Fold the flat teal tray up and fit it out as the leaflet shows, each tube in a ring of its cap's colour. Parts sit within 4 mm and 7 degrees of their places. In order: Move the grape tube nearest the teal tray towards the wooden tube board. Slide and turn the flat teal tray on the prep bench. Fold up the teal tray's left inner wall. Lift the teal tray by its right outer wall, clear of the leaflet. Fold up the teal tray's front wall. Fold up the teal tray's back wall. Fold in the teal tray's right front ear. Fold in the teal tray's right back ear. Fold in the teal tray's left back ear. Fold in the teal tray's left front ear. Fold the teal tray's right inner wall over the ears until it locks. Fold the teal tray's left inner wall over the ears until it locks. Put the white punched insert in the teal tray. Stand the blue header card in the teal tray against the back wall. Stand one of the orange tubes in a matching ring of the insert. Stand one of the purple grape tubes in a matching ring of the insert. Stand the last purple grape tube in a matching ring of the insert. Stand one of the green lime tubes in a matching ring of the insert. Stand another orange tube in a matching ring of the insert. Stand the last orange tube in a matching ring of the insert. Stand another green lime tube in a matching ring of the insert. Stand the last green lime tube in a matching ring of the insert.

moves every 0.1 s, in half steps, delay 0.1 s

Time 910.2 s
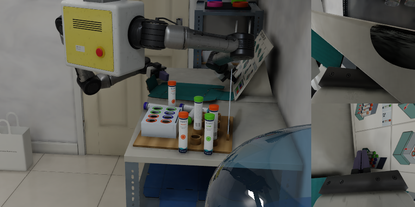C520 R599659781561564547572430502000e588597686 L514658782566517427575498567000e415661774

R517508522 L507498523
R517508522500498500500 L506498520
R516508519 L506500518
R516508519 L506500518
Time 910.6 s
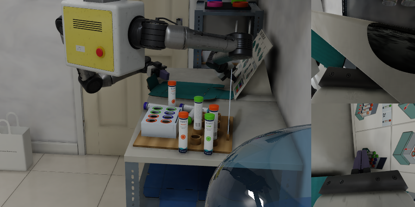C520 R599659785561564547572430502000e587597690 L515658786566517427575498567000e417660777

R518508520 L505498519
R517508522 L506498520
R518508520 L505500519
R518508520 L505500519
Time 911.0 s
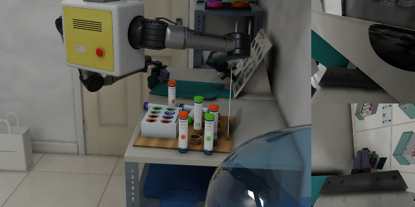C520 R600659789561564547572430502000e586598693 L515658790566517427575498567000e418658779

R516508519 L505498519
R518508520e492500521 L506498520
R518508520 L506498520
R518508520 L507498519
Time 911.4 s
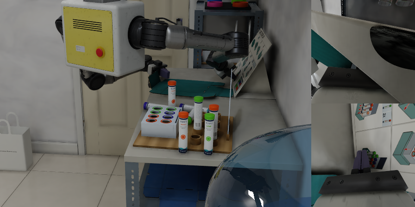C520 R600659793561564547572430502000e584597697 L516658795566517427575498567000e420657781

R516508519 L506498518
R518508520 L506500518
R518508520 L505500519
R517508518 L505498519
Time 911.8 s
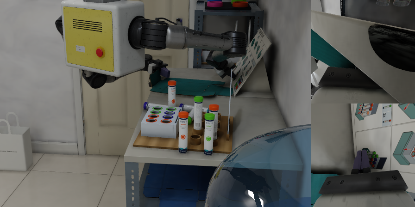C520 R601659797561564547572430502000e583598701 L516658798566517427575498566000e421655783

R517508518 L506500518
L506500509
hold
hold
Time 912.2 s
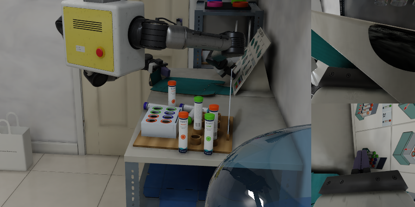C520 R601659800561564547572430502000e582598703 L517658801566517427575498567000e422654784

hold
hold
hold
hold
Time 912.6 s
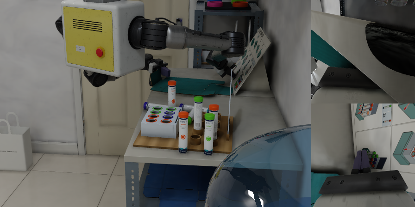C520 R601659800561564547572430502000e582598703 L517658801566517427575498566000e422654784

hold
L503500499
hold
hold
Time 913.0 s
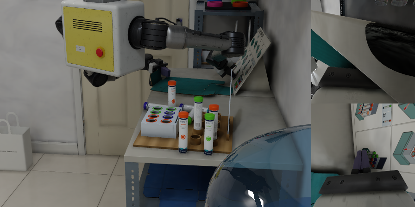C520 R601659800561564547572430502000e582598703 L517658801566517427575498566000e422654784

hold
hold
hold
hold
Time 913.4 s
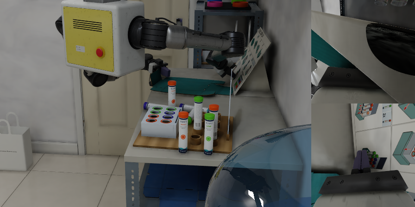C520 R601659800561564547572430502000e582598703 L517658801566517427575498566000e422654784

hold
R516508508 L503500507
R517508515 L503500514
R518508520 L505498519
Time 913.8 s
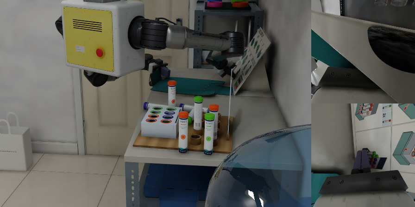C520 R601659801561564547572430502000e581598704 L517658802566517426575498566000e423653785

R518508520 L507498519
R517508518 L506500518
R518508516 L507500516
R517508518 L506498518
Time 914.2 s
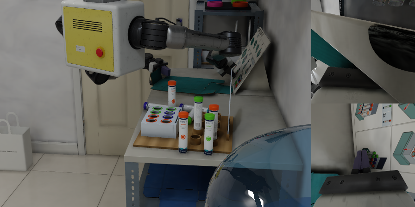C520 R602659805561564547572430502000e579599707 L517658806566517427575498566000e425651787

R516506517 L505498515
R505502515 L504500509
R498498515
R497496536 L503500499
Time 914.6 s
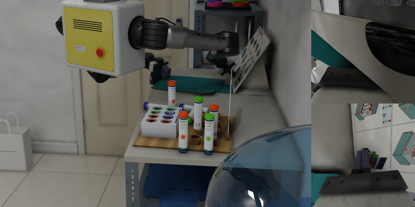C520 R602659808561564547572430502000e577599710 L518658808566517426575498566000e426650788

R502498558
R506498570e448504564
R511500566
R522504544
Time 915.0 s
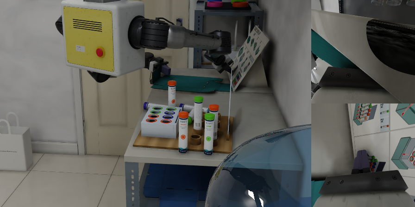C520 R600659821560565547572431502000e567600722 L517657809566517427575498566000e426649789

R533508518
R543514503
R548518499
R546520493 L504504482503496499500
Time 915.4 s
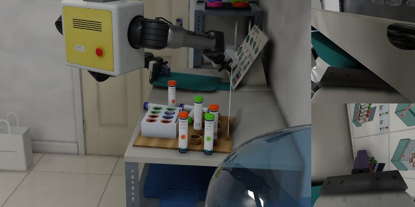C520 R602659824560565547572431502000e564601725 L517657810565516426575499566000e427649789

L501504472503494499500
R508498495500500500500 L506500499498502499500
hold
hold
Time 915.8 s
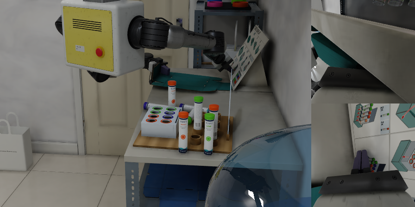C520 R603658823561565546573431502000e564601725 L518657809564515425576499565000e427648789

hold
R501504498 L499504497502498501500
hold
L503500499
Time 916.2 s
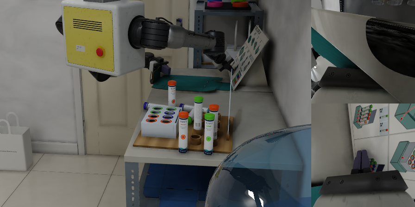C520 R603658823560565546572431502000e564601725 L518657809565516426575499566000e427648789

hold
hold
hold
hold
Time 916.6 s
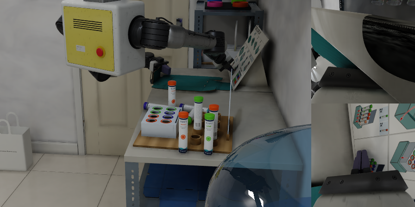C520 R603658823560565547572431502000e564601725 L518657810565516426575499566000e427648789

hold
hold
R503502499
R506504499
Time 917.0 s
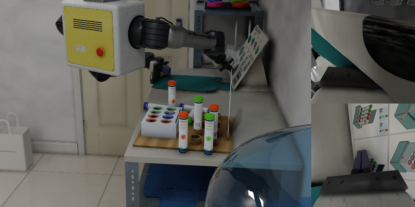C520 R603658823560565547572431502000e564601725 L518657810565516426575499566000e427648789

R507504500
R507506500
R508506498
R511506497501498498500
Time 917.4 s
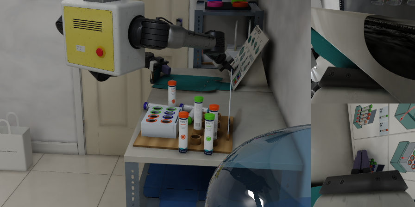C520 R603658823560565546572431502000e564601725 L518657810565516426576499565000e427648789

R513508498
R514508497
R515510498
hold
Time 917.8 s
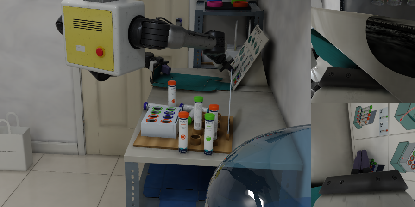C520 R603658823561564547572430502000e565601725 L518657810565516425576499565000e427648789

R517510496
R517510496
hold
hold
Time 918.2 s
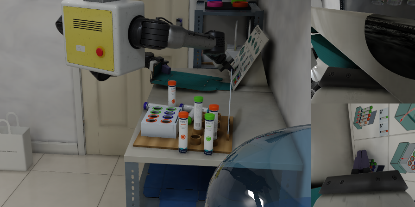C520 R603658823561564547572431502000e564601725 L518657810564516425576498565000e428648790

hold
hold
hold
hold
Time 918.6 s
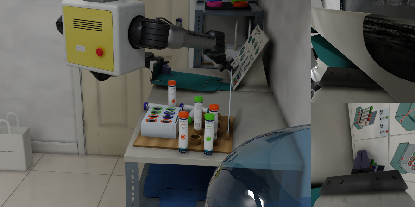C520 R603658823561564547572431502000e564602725 L518657810564516425576498565000e428648790

hold
hold
hold
hold
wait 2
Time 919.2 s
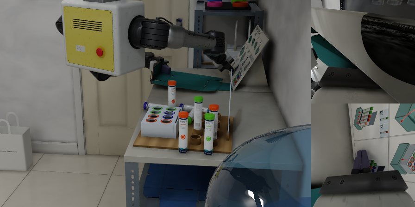C520 R603659823561564547572430502000e564602725 L518657810564516425576498565000e428648790

L500502493
hold
L500502493
hold
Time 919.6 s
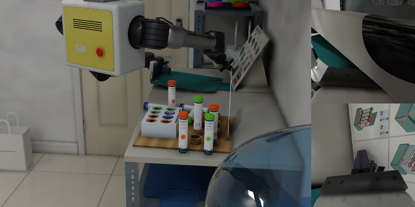C520 R603659823561564547572431502000e564602725 L518657810564516425576498565000e427648789

hold
hold
L500502493
hold
hold
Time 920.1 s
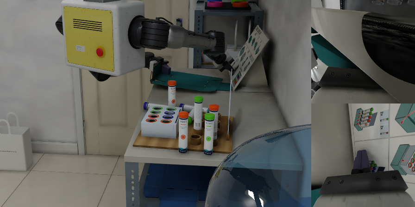C520 R603659823561564547572431502000e564602725 L518657810564516425576498565000e427648789

hold
L500502493
hold
L500502493
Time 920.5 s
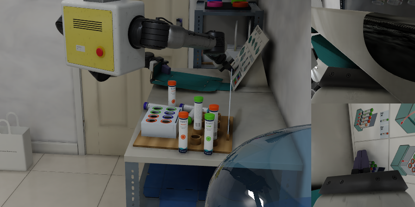C520 R603659823561564547572431502000e564602725 L517657809564516425576498565000e427649789

hold
R517508499
L500502493
hold
hold
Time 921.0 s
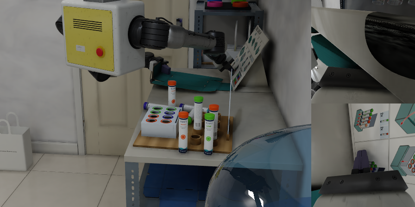C520 R603659823561564547572431502000e564602725 L517657809564516425576498565000e427649789

hold
hold
hold
hold
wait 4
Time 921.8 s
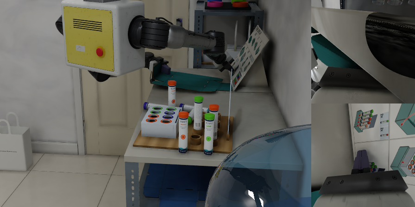C520 R603659823561564547572431502000e564602725 L517657809564516425576498565000e427649789

hold
hold
L500502493
hold
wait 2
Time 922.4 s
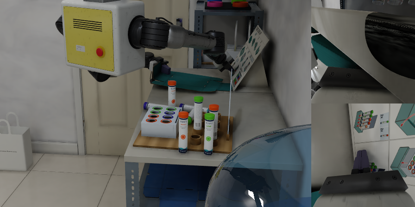C520 R603659823561564547572431502000e564602725 L517657809564516425576498565000e427649789

R515508498 L500502493
hold
hold
hold
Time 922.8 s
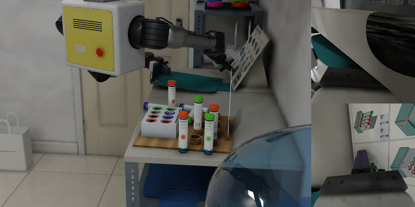C520 R603659823561564547572431502000e564602725 L517657809564516425576498565000e426649789

L500502493
hold
hold
hold
L500502493
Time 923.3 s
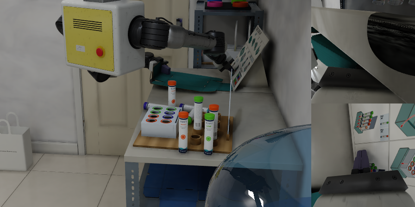C520 R603659823561564547572431502000e565602725 L517657808564516425576498565000e426649789

hold
hold
hold
hold
L500502493
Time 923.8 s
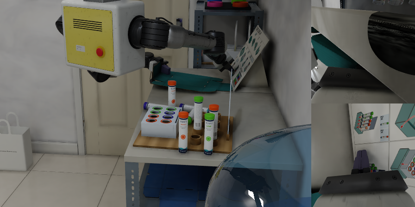C520 R603659823561564547572431502000e565602725 L517657808565516425576498565000e426649788

hold
hold
hold
hold
hold
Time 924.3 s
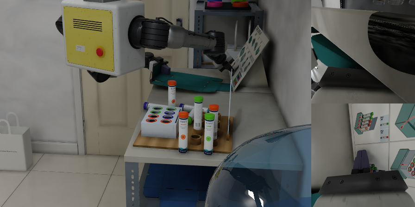C520 R603659823561564547572431502000e565602725 L517657808564516425576498565000e426649788

hold
hold
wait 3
L500502493
hold
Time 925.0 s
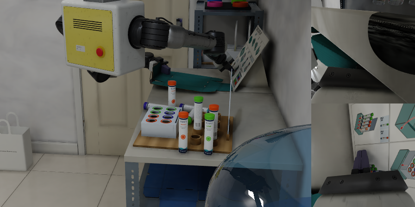C520 R603659823561564547572431502000e564602725 L517657808565516425576498565000e426650788

L500504493
L500502493
hold
L500502493
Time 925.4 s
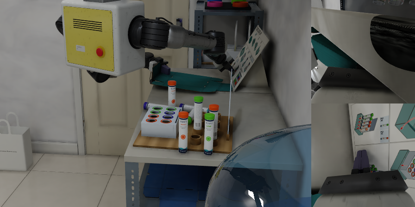C520 R603659823561564547572431502000e565602725 L517657808565516425576498565000e426650788

hold
L500502493
hold
L501502491
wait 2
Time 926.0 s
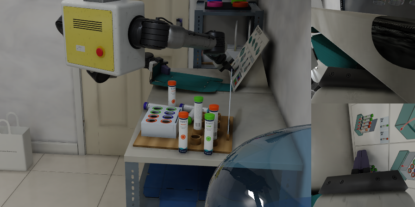C520 R603659823561564547572431502000e565602725 L517657807564516425576498565000e426650788

L501502491
hold
hold
L500502493
hold
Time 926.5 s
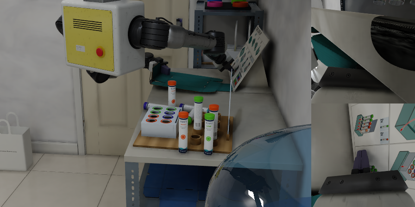C520 R603659823560564547572431502000e564602725 L517657807564516425576498565000e425650788

L501502491
hold
hold
hold
hold
